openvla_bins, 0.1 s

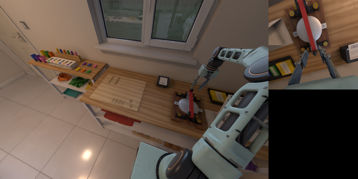R 506 -21 726, 0 66 75, -93 -27 25, 45. Base. Camera 730, 0 -66 -75

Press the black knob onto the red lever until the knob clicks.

122 132 110 128 127 129 157 128 128 128
